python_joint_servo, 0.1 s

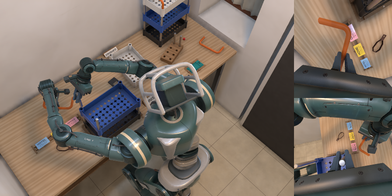R joints 93 -19 -58 53 83 -88 -20, 452 238 1023, 0 49 -87, 100 1 1, 13. L joints 91 38 -91 60 92 -90 -111, 591 310 852, -1 -1 -100, -73 68 0, 13. Torso joints 278. Base. Camera -396 547 2317, 40 -37 -84, -67 -74 1
right.servo_j([1.628, -0.335, -1.021, 0.920, 1.450, -1.541, -0.347])
right.gripper.move(0.013)
left.servo_j([1.594, 0.665, -1.591, 1.046, 1.600, -1.578, -1.942])
left.gripper.move(0.013)
torso.move(0.278)
base.move(0.000, 0.000, 0.000)

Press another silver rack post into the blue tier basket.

right.servo_j([1.617, -0.341, -1.028, 0.920, 1.443, -1.532, -0.346])
right.gripper.move(0.000)
left.gripper.move(0.000)
